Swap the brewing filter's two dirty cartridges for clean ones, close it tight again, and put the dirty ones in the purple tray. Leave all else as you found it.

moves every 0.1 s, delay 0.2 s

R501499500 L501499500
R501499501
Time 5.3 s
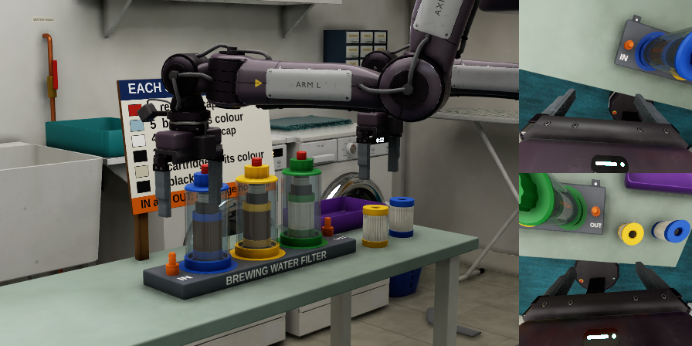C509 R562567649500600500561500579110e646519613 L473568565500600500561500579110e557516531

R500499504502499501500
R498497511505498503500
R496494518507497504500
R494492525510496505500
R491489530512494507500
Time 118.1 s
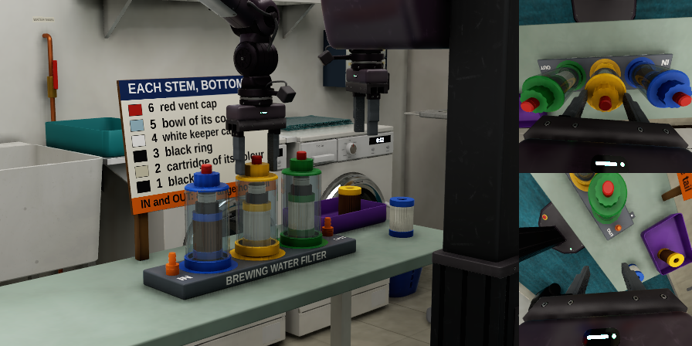C509 R556546653500600500474500596058e622453672 L500562627500600499432500426066e458464573

L501500498500446500500e501500501
L501499499500447501500e502501502
L501499499500446500500e501501501
L500499499500446500500e501501501
L499499498500451500500e500499500
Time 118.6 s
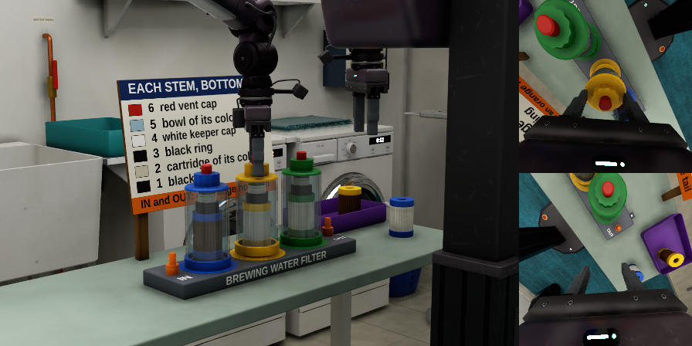C509 R556546653500600500474500596058e622453672 L500562627500600500528500404066e458466573

L500500498500471500500
hold
hold
L500499499500500500460
L500499499500500500460
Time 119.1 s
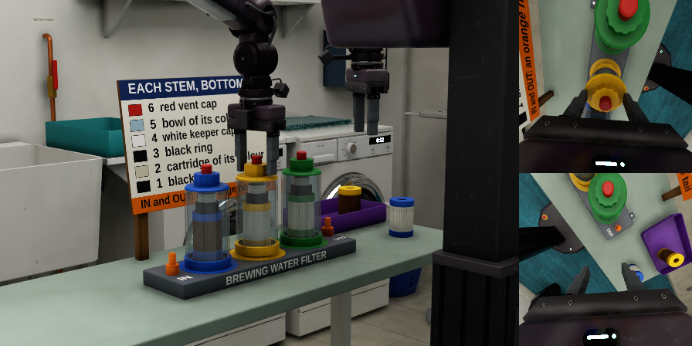C509 R556546653500600500474500596058e622453672 L500562627500600500576500435066e458466573

L500499498500500500460
hold
L500499498501500500460
L500499499501500500460
L500499498500501500490
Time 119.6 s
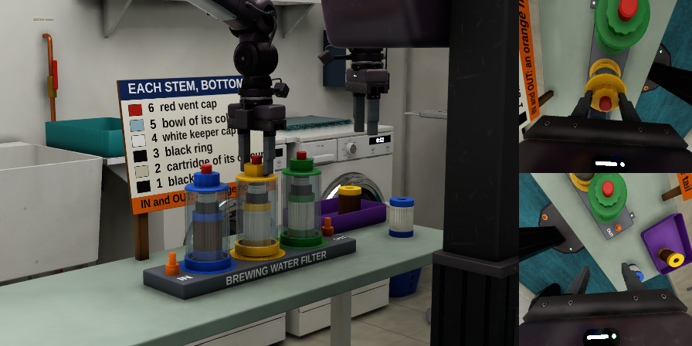C509 R556546653500600500474500596058e622453672 L500562627500600500576499435047e458466573

L500499498500515500490
L500500498500537500490e502487504
L500500498501550500500
L500500498501553500500
L500500499500554500500
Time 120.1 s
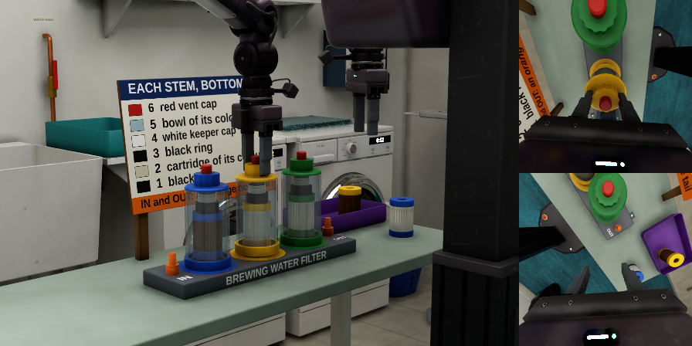C509 R556546653500600500474500596058e622453672 L500562627500600500538499407047e459462574

L500500499501554500500e506483507
L500500499501554500500
L500500499501554500500
L500500499501553500500
L500500499501554500500
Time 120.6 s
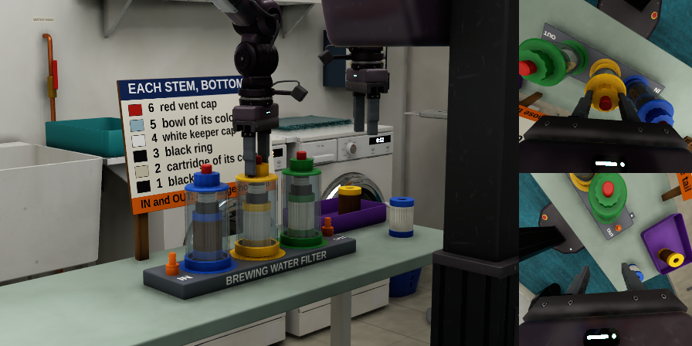C509 R556546653500600500474500596058e622453672 L500562627500600499440499420047e462453577

L500500499500554500500e510482507
L500500499500554500500
L500500499500554500500
L500500499500554499500
L500500499500554499500e506493503
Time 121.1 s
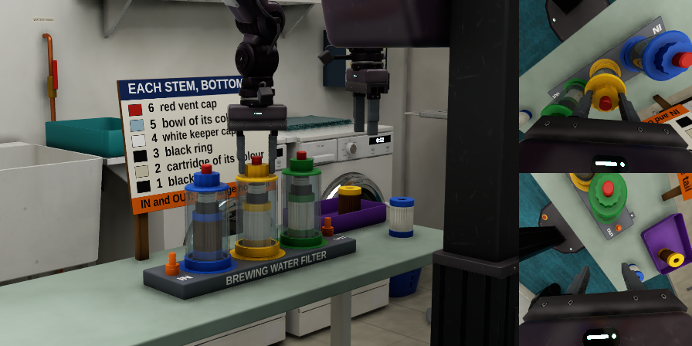C509 R556546653500600500474500596058e622453672 L500563627499600500401499511047e467444581

L500500499500554500500e501501501
L500500499500553499500
L500500499500553500500e503498502
L500500499500554500500e499503500
L500500499500554500500e499503500
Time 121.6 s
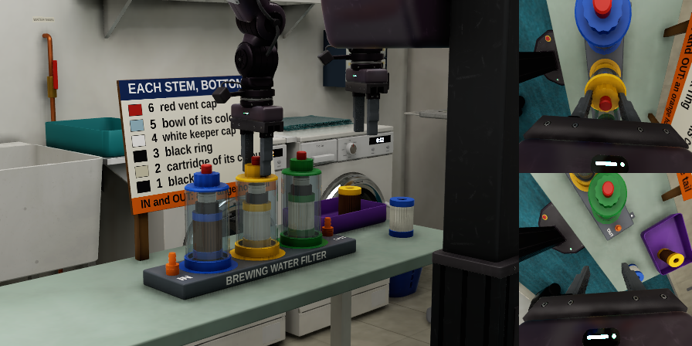C509 R556546653500600500474500596058e622453672 L500563627499600500459499591047e469441582

L500500498500554500500e501500501
L500500498500554500500
L500500498500539500500
L500500498500517500500
hold
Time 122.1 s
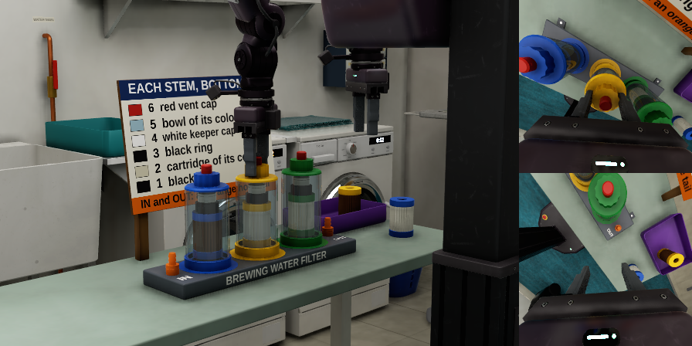C509 R556546653500600500474500596058e622453672 L500563627500600501549500587047e471438583

hold
L500499498500500500519
hold
hold
hold
hold
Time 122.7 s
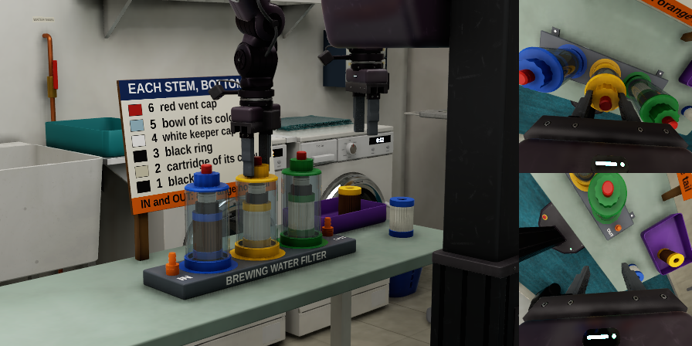C509 R556546653500600500474500596058e622453672 L500563627500600500553500585055e471438583

L500500499
L500500499500495500500
L500500499500476500500
L500499499500458500500
L500499498500450500500
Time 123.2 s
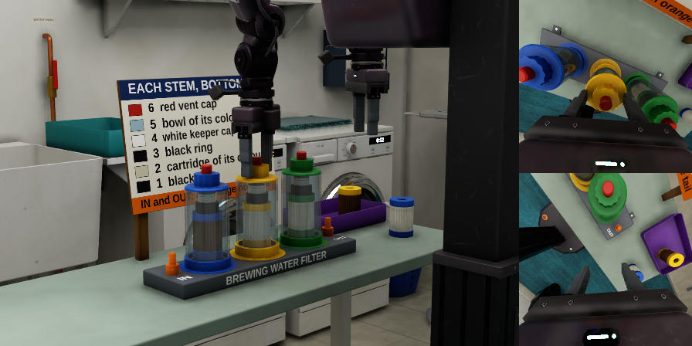C509 R556546653500600500474500596058e622453672 L500563627500600500538500592066e470440582

L500499498500449500500
L500500499500449500500
L500500499500449500500
L500499499500449500500
L500499499500449500500
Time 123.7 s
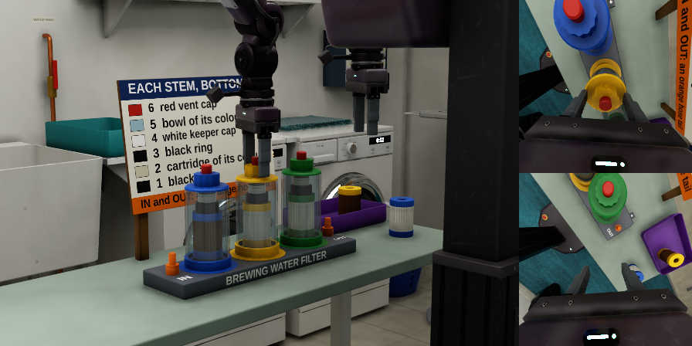C509 R556546653500600500474500596058e622453672 L500563627500600500445500584066e464449579

L500500498500448500500
L500500498500449500500
L500499498500449501500
L500499499500449501500e498512497
L500500499500449500500
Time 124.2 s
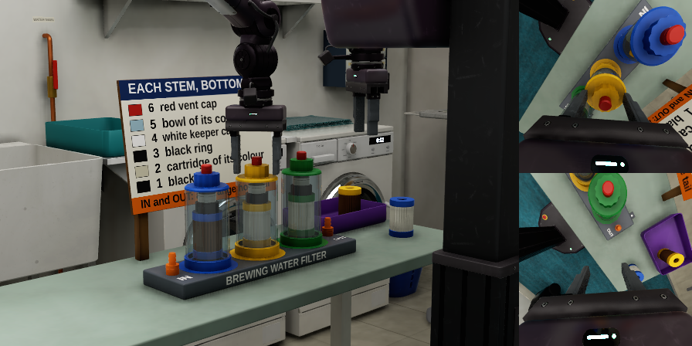C509 R556546653500600500474500596058e622453672 L500563627500600499400500501066e460459575

L500500499500449500500
L500500498500448500500
L501499498501449500500
L500499498500449500500e499508498
L500499499500449500500e501500502
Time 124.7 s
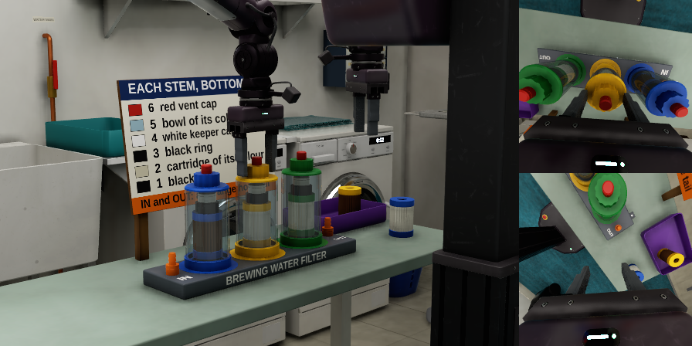C509 R556546653500600500474500596058e622453672 L500563627500600500444500417066e458467572

L501499499500449500500e502500503
L501499499500449500500e501501501
L500500498500449500500e501500501
L499500498500448500500e501500501
L500499498500448500500e501502501
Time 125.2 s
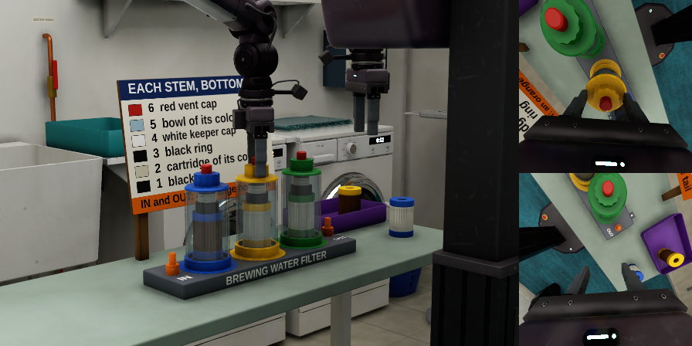C509 R556546653500600500474500596058e622453672 L500563627500600500538500407066e458467572

L500499498500454500500e502499503
L500499498500473500500
L500499499500491500500
hold
hold
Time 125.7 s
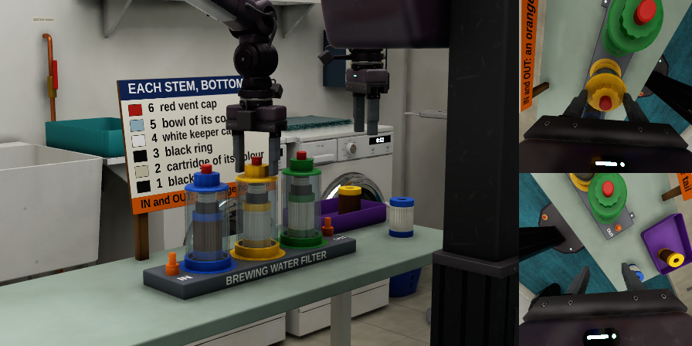C509 R556546653500600500474500596058e622453672 L500563627500600500586500449066e458467573

L500499498500501500460
L500499498500500500460
L500500499500500500460
L500500499
hold
L500499498501500500460
L500499498501500500460
